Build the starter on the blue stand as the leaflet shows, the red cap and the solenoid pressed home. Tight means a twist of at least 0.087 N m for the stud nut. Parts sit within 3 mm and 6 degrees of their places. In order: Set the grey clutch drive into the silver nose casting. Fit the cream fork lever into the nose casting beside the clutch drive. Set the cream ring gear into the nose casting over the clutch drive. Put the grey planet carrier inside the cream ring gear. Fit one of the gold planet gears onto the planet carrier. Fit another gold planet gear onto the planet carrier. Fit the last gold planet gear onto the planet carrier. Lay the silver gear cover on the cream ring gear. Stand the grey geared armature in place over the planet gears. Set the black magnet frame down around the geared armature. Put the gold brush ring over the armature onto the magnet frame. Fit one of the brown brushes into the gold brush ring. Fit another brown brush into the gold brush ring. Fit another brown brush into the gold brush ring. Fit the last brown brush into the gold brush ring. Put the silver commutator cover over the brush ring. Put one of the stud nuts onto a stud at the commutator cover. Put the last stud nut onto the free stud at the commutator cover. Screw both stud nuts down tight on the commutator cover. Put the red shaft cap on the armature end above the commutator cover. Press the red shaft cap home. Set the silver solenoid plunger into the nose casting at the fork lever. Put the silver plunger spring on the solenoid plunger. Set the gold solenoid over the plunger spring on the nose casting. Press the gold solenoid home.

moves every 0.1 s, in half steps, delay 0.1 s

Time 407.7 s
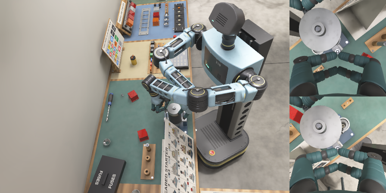C552 R515790431478595521568500573000t519492609i519508609m481506608r481494608e490726484 L483790439523595479432500427001t519508609i519491609m481494607r481506608e528720403

R512500517500404500500t500499500i500501500m500501500r500499500 L494500484500404500500t500501500i500499500m500499500r500501500
R511500525500366500500t500497500i500504500m500503500r500497500 L493500477498366499500t500504500i500497500m500497500r500503500
R510500527500356500500t500497500 L496500474499356497500t500503500
R505498522500390500500i500502500m500503500r500497500 L498498481499390497500i500497500
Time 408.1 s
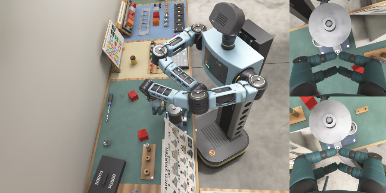C552 R516790433471595508525500597004t519490609i519510609m481508608r481492608e488724487 L482790437530595492474500403004t519510609i519490609m481492608r481508608e528721401

Rr500497500 L501498489i500499500m500498500r500502500
Rm500502501 L502498496500474500500m500498501r500502501
Rr500498501 Lm500498501r500502501
R502500501m500501501 Lm500498501r500502501
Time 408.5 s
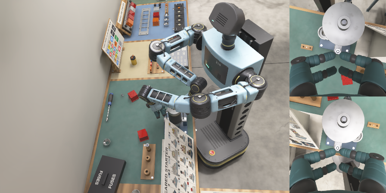C552 R517790435470595497488500599006t519489609i519511609m481510608r481489608e485721493 L482790435531595504512500401007t519511609i519488609m481490608r481510608e530722396

hold
Rm500501500
R499500506500474500500t500505500i500495500m500495500r500505500 L504500495500474500500t500495500i500505500m500504500r500495500
R496500514499428502500 L508500488500428500500r500495500
R497500512499434502500t500505500i500495500r500505500 L508500488500436500500i500505500
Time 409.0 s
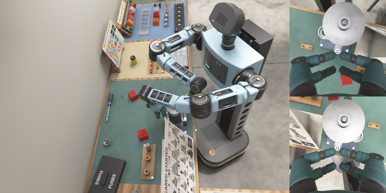C552 R517790435470595496486500599005t519489609i519511609m481510609r481489609e485721493 L482790435531595505514500401005t519510609i519489609m481489609r481511609e530722395

R502500501499500502500t500501499i500499499m500500499r500500499 L502498501500500500500t500501500i500501500m500504500r500496500
R504502486500578500500t500502497i500496496m500498497r500502497 L500500515500580500500t500499499i500503498m500501499r500499499
R504502478500630500500t500503496i500494495m500496496r500504496 L499500526500632500500t500497498i500506496m500503498r500496497
R499500473500652500500t500504497m500495497r500505497e535526433 L505500528499652502500i500505497r500497497
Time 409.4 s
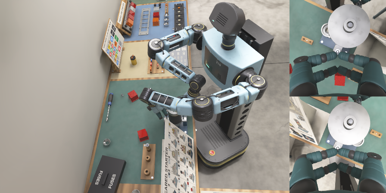C552 R517790435470595492475500597001t519492609i519509609m481507608r481492609e484721495 L482790435530595508525500403001t519509609i519491610m481493609r481506609e531722393

R495500473500658500500t500505497i500493496m500495497r500505497e532526444 L511500529499658502500t500496497i500506496m500504497r500496497
R493500477499634502500r500505497 L513500524499634502500r500496497
R495500487499588502500i500492495m500495497 L510500516500588500500t500495497i500507495m500504497
Rt500506496i500492494m500494496r500506496 L507500508500544500500i500508494m500505496r500495496
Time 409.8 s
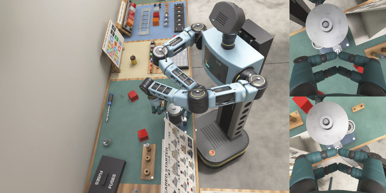C552 R516790431474595517554499584000t519492609i519508609m481506607r481494608e489725485 L482790438526595484447500415001t519508609i519491609m481494608r481506608e528720402

R501500498
Lt500494496i500509494m500506496r500494496
hold
R504500502500492500500t500504497i500494496m500496497r500504497 L503500499500492500500t500496497i500507495m500504497r500496497
